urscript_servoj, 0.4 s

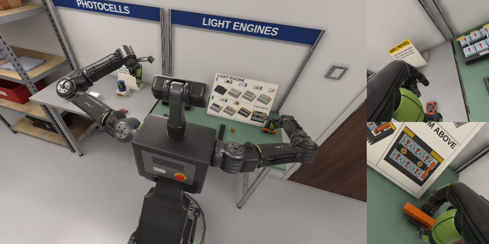R joints 86 67 -104 70 91 -35 6, 571 -499 24, 2 0 -100, 100 -2 2, 26, tips 15 27 125, 23 68 125, 6 67 125, -10 40 66, -22 39 60. L joints 144 74 -104 122 89 -99 63, 380 331 334, -1 0 -100, -95 -32 1, 36, tips 15 -12 124, 15 -82 125, 6 -43 74, -10 -40 66, -22 -39 59. Torso joints 421. Base. Camera -381 -120 870, 69 17 -70, 28 -96 5
servoj([1.4974, 1.1703, -1.8119, 1.2228, 1.5803, -0.6086, 0.1027]) # right
rq_move(187) # right
set_thumb([0.015, 0.027, 0.125]) # right
set_index([0.023, 0.068, 0.125]) # right
set_middle([0.006, 0.067, 0.125]) # right
set_ring([-0.010, 0.040, 0.066]) # right
set_little([-0.022, 0.039, 0.060]) # right
servoj([2.5157, 1.2858, -1.8137, 2.1367, 1.5590, -1.7251, 1.0930]) # left
rq_move(160) # left
set_thumb([0.015, -0.012, 0.124]) # left
set_index([0.015, -0.082, 0.125]) # left
set_middle([0.006, -0.043, 0.074]) # left
set_ring([-0.010, -0.040, 0.066]) # left
set_little([-0.022, -0.039, 0.059]) # left
set_torso([0.421])
set_base([0.000, 0.000, 0.0000])

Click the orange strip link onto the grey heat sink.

rq_move(221) # right
set_thumb([0.015, 0.035, 0.124]) # right
set_index([0.023, 0.062, 0.125]) # right
set_middle([0.006, 0.062, 0.125]) # right
rq_move(159) # left
set_index([0.015, -0.081, 0.125]) # left
set_middle([0.006, -0.044, 0.074]) # left
set_little([-0.021, -0.039, 0.060]) # left
